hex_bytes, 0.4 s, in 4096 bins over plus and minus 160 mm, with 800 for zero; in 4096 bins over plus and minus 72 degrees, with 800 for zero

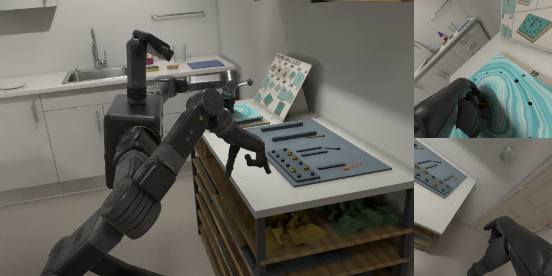R 77 459 939, 0 100 1, 100 0 9, 65, tips 15 -9 124, 15 99 126, 7 44 74, -10 40 66, -21 39 60. L 76 609 1932, -1 100 0, 17 0 -99, 9, tips 19 -29 107, 18 -63 108, 7 -44 70, -10 -40 62, -21 -39 56. Base. Camera 645, -3 36 93, 100 7 0

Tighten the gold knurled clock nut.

8047F67FB8008008005398008008008008008008008008008008008008008008008117EB8077F8807CCAFFF8008008007FC7FE7F48017FF7DD8018017EF7FA7FE7E5800800800
